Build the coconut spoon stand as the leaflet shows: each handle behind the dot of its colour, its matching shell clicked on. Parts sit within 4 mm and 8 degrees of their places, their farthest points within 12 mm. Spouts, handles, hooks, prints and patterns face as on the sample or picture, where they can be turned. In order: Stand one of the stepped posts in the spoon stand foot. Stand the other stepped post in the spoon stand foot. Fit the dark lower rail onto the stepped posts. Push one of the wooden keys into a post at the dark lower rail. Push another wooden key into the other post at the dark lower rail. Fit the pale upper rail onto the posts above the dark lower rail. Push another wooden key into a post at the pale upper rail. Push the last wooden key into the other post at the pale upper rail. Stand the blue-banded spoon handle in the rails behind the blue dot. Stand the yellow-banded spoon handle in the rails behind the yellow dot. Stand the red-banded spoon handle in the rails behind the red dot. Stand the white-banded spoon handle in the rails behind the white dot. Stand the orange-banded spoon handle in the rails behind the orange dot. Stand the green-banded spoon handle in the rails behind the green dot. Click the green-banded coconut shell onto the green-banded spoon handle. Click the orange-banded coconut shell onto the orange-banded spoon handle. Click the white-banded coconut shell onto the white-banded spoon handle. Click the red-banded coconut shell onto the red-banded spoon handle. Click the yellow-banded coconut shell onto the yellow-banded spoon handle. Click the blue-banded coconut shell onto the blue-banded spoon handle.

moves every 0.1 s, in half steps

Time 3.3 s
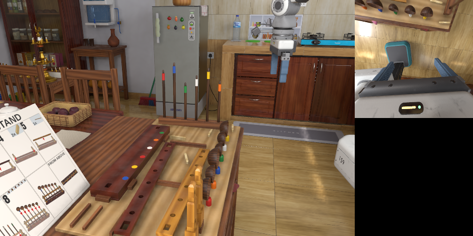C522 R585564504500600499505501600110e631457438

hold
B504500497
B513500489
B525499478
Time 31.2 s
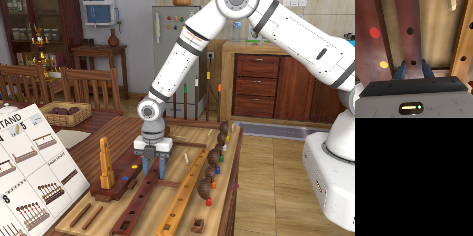C522 R480633455500600499598500478039e536499445

R500498500500500500490
R500500500500500500490
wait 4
R501486501
R501470507
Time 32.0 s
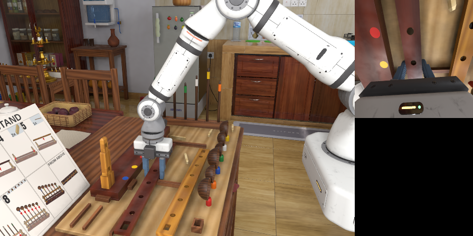C522 R480633455500600499598499478039e536499445

R503444521
R506426540500502500500
R507414556
R507414566500504500500
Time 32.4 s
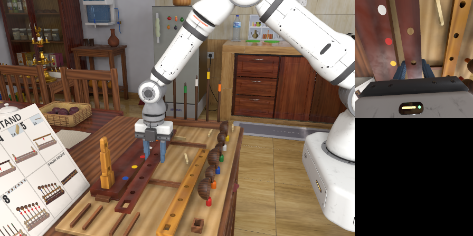C522 R481619463500600499597500477039e543491447

R507414568
R509414570501504499500
R510414569501504499500
R510416569
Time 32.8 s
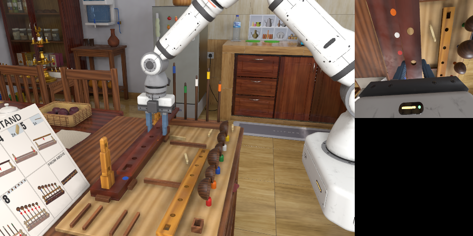C522 R482602476500600500597499475039e551484452

R509420567500502500500
R508426563500504500500
R506442546
R504464529
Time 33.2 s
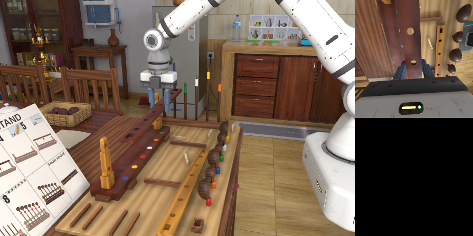C522 R483587489500600499596500473039e557480455

R501484513
R500494506
R500498500
hold
hold
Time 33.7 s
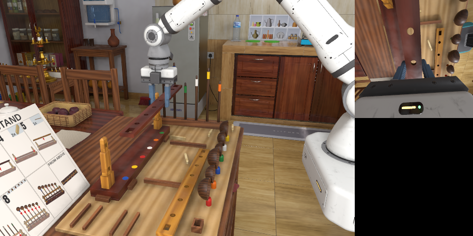C522 R484585490500600500596500473039e558480456

hold
R483500505
R464500511
R437504519
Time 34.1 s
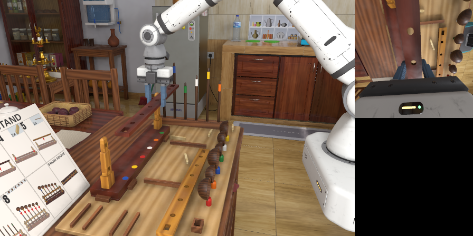C522 R479586492501600500596499473039e555482457

R419508523
R425510521497500500500
R442514516
R467520511
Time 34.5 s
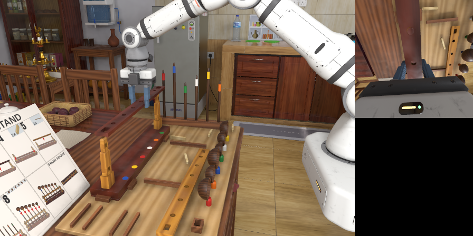C522 R465588496501600498596498473039e545494460

R483528505
R494542500
R500552500
R503570500
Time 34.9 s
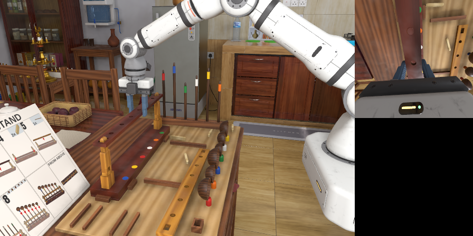C522 R464597496501600498596499473039e542499462

R501584501
R500592500
R500588500
R500568500
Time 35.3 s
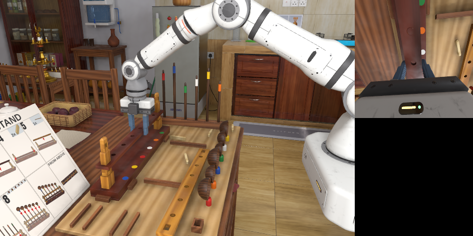C522 R464614496501600498596499473039e537507464

R500546500
R500520500
R501506499
hold
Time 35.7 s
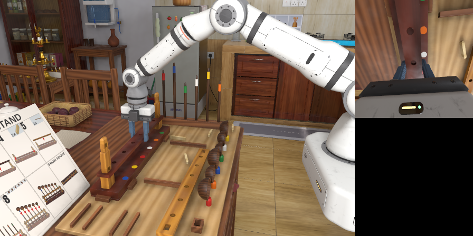C522 R464620496501600499596499473039e536510465

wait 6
R501498499500500500510
hold
hold
hold
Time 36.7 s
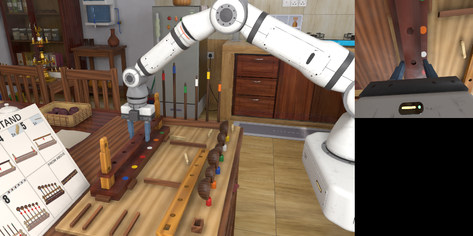C522 R464620496501600499596499473049e536510464

hold
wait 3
R501484501
R501470501
R507460505501496501500
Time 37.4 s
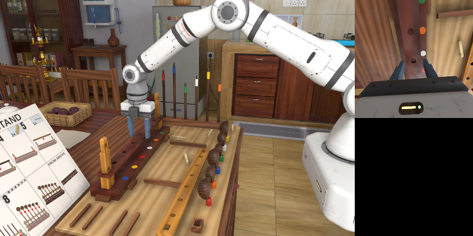C522 R464616496501600499596499473049e537508464

R512464508501488504470
R523468517501478507500
R534478523501468507500
R541486528502462509500
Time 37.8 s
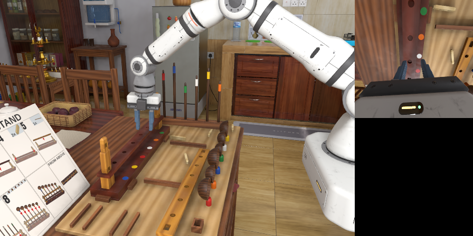C522 R469610500496600499599504490032e542501465

R541490531502460509500
R541492528504460510500
R542496529505460509500
R541498528505460509500
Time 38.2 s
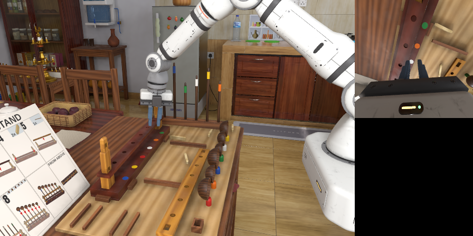C522 R478609506489599500598511518019e548494468

R541502531505460509500
R539504529506460510500
R541508528508460509500
R541510528508460509500
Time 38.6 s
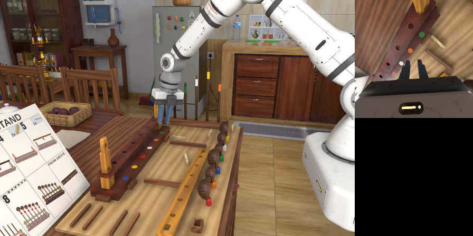C522 R486610512482598500588516545019e554491471

R541514528508460509500
R541518531509460508500
R541518531511460509500
R541522528511462509500
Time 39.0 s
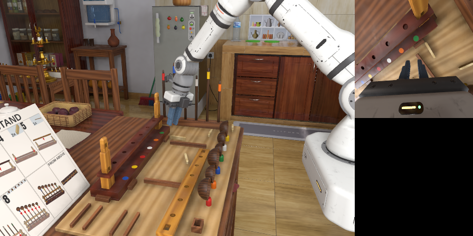C522 R494614518475597501571518568019e559489475

R542524529511462509500
R541528528512462508500
R539530529512462508500
R539530526514462509500
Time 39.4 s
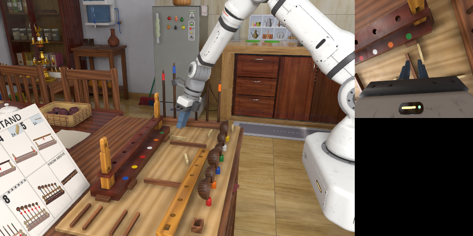C522 R502620524469595501550515586019e562490481

R537528526512464508500
R529522520511472506500
R518514514508482503500
R510506505
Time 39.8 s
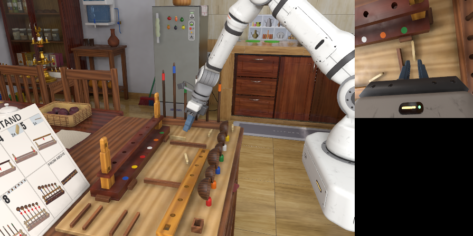C522 R507624527465594502534511594019e565492485

R504502502
hold
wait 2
R494508500499498501500
R490520501
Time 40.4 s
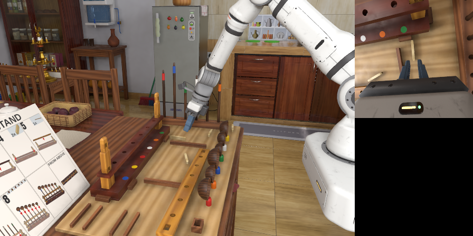C522 R507624527465594502533511594019e565493486

R486534502
R482542500
R484538500
R489528502
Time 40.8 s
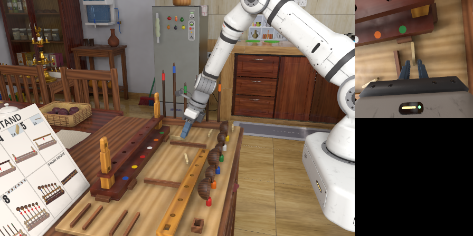C522 R504632528465594501533511594019e561499488

R494514500
hold
hold
R500500500500500500480
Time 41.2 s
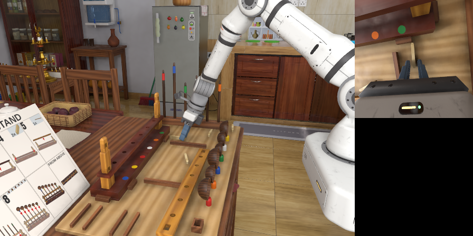C522 R503634528465593501533511594019e560500489

hold
hold
hold
hold
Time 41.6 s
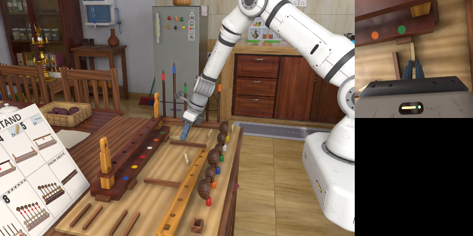C522 R503634528465594501533511594007e560500489

hold
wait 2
R500486500
R498468504
R492442512504496499500
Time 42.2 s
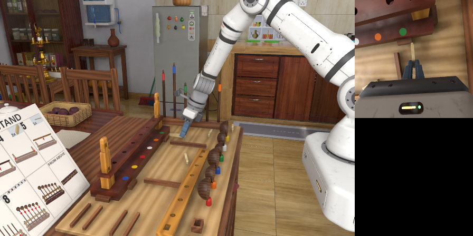C522 R503631528465594501533511594007e561499488

R484422525507494499500
R477414537510494496500
R473420542510494496500
R475446538510494496500
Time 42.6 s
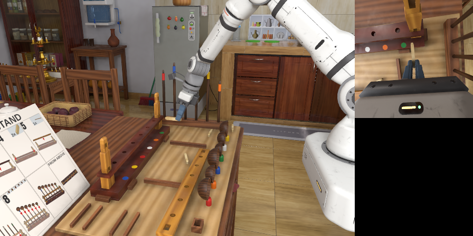C522 R498614535466594506528504596007e564492484

R480472529509496498500
R488490516
hold
hold
hold
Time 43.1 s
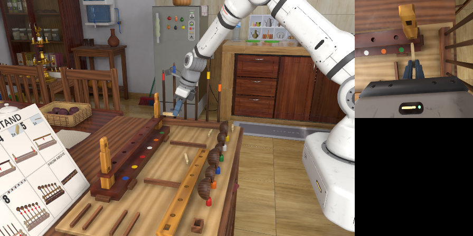C522 R496612538467594508527501596007e563492484

R494508502501498501509
R486514505
R481514506
R478510506
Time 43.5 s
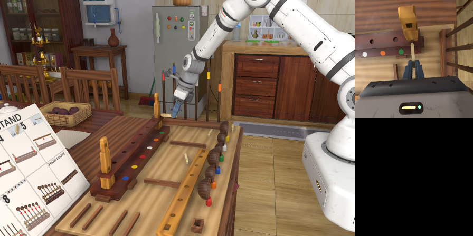C522 R494613539466594508526501596007e562494485

R477502507
R474500507499500501500
R468500509499500501509
R461500510
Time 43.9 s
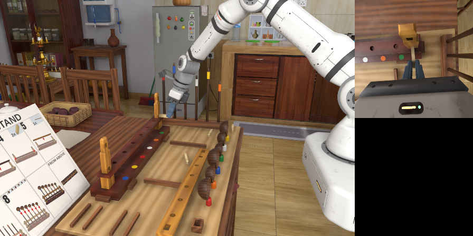C522 R488614540466594508526502596007e559498486

R463500509
R470500508
R484498506
R494498502
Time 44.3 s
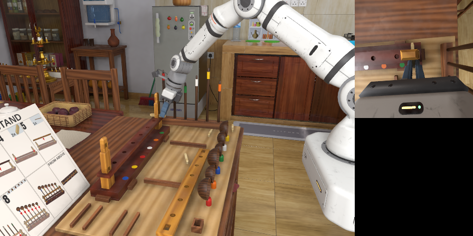C522 R482614542466594508526502596008e556501486

hold
hold
R500500500500500500510
hold
hold
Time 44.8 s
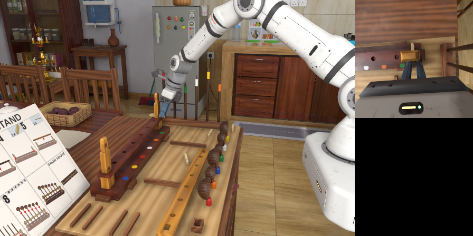C522 R482614542466594508526502596016e556501486

hold
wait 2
R504486499
R511474498500502500500
R520468496499508499500
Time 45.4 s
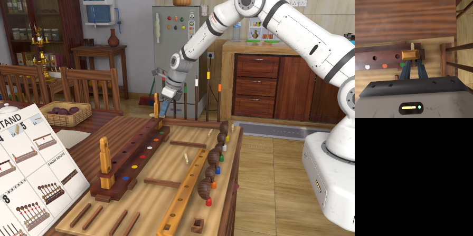C522 R483612542466594508527502596018e557500486

R527476495497516497500
R532486493496526493500
R536496492495534491500
R537502491494536490500
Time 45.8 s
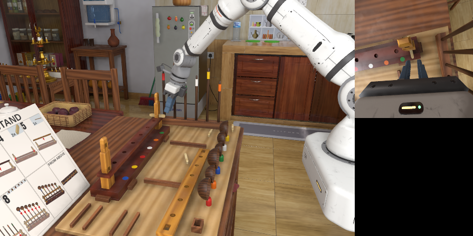C522 R489609541471595511542502591018e560495483

R539506492495538491500
R539506492495538491500
R537506494496540493500
R539508492498540491500
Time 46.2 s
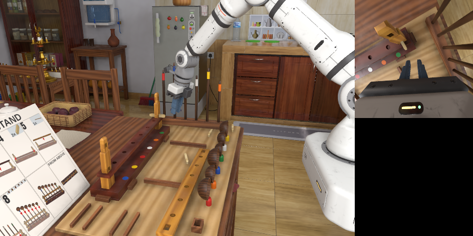C522 R497610539480597514565502576018e561492481

R537510494499540493500
R537510491499538493500
R536510492500540494500
R537512491502540493500
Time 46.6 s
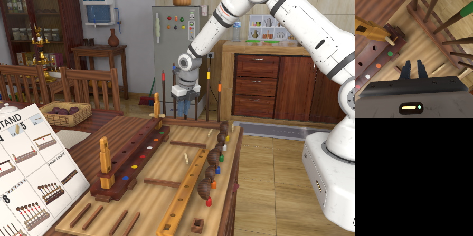C522 R504612538490598518583499556018e561491480

R539512492502540493500
R539514492503540495500
R537516494504540496500
R537518491506540495500
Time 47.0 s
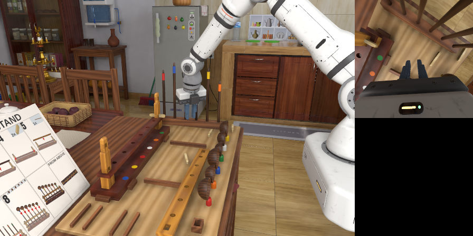C522 R512615536499598521595494530018e561490479

R537518491506538495500
R539518492506538495500
R537518494507540496500
R539520492509540498500
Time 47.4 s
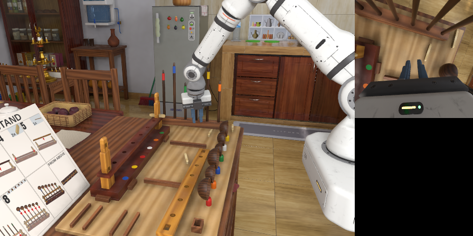C522 R520618535509596525599490503018e561490479

R537522491510538496500
R536520492510538496500
R532518493511536498500
R524512494510526499500
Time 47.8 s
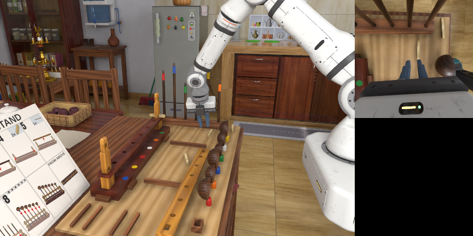C522 R527623533518594528597489476018e559492479

R519508494504516499500
R509504498501508499500
hold
hold
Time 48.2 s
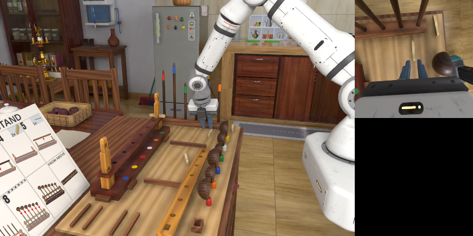C522 R529624533521593529594489469018e559492479

hold
R503508503
R505520506
R508534509
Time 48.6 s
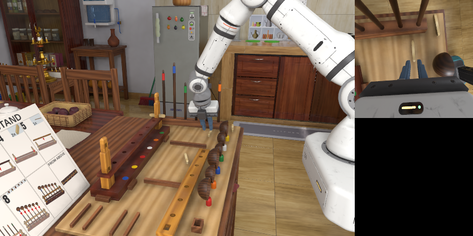C522 R530626533521593529594488469018e558494480

R509542513
R508538512
R506528510
R504512504
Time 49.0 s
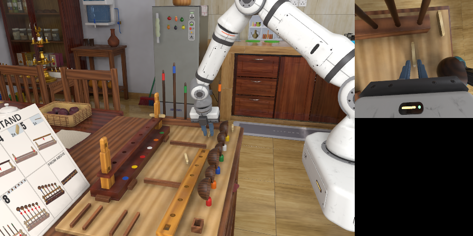C522 R531633536521593529594488469018e557499484

R501504501
hold
R500500500501500501482
hold
hold
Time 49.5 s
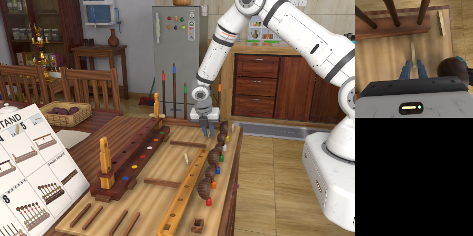C522 R531634536520593530594489469018e557499484

hold
hold
hold
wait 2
R499486496
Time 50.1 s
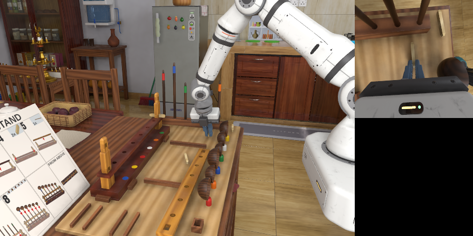C522 R531634536520593530594489469007e557499484

R496474490497496500500
R486466469496488501500
R476468446493478501500
R466472429490470501500
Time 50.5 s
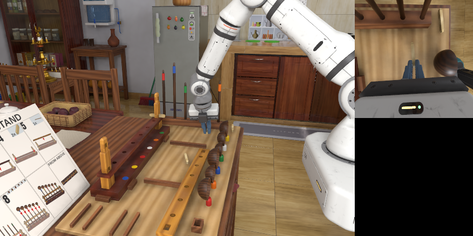C522 R528627528517594528597489479007e558493479

R464478420490468501500
R464482420491466502500
R462482418491466502500
R462482418491466502500
